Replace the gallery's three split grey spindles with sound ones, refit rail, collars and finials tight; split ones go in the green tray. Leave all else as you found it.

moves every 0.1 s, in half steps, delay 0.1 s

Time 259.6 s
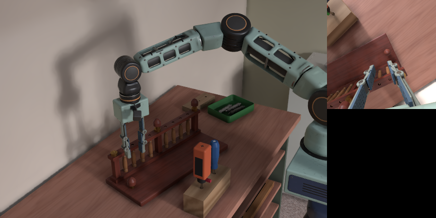C529 R469702541500600500422500438040e550617571

R488524472500404500500e481532493
R487534474500412500500e481534493
R491544483500442500500
R496546491500472500500
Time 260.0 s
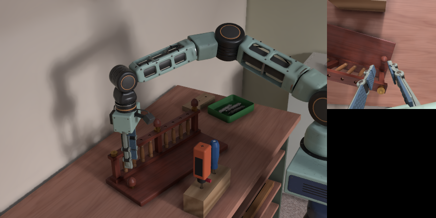C529 R466707535500600500483500401040e546624569

R499528497499490502500
hold
hold
hold
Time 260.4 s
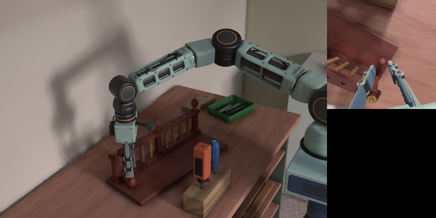C529 R465713533500600500497500400040e544628569

R498522499
R498544499
R499552497
R499546497e495526501
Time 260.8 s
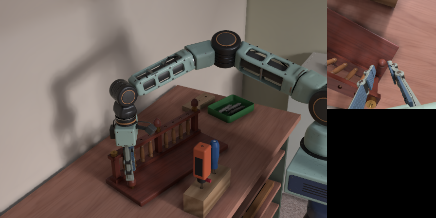C529 R465718533500600500496500400040e544630569

R500536500e495524501
R500528500e496516500
R500514500e497510501
Re499506502
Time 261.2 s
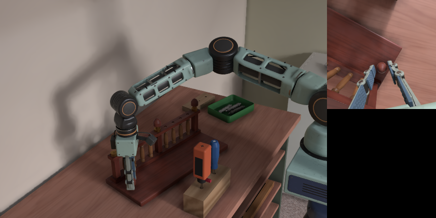C529 R465726533500600500496500400040e543635569

hold
R500500500500500500478
hold
hold
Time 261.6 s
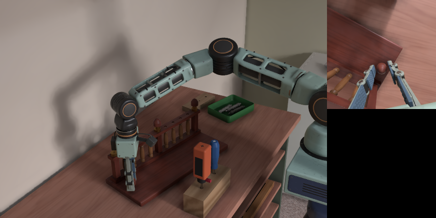C529 R465727533500600500496500400039e543635570

hold
hold
hold
hold
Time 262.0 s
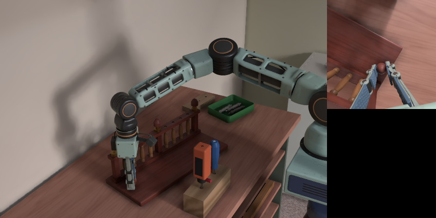C529 R465727533500600500496500400026e543635570

hold
R500476500
R500450500
R500428500
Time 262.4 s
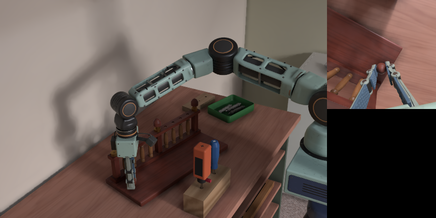C529 R465725533500600500496500400026e543634570

R498420503
R491418508e504470493
R481418517
R460426532
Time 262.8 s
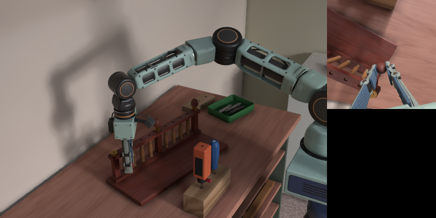C529 R464708534499600500496500400026e545626569

R445434542
R450454538
R461470531
R478486517
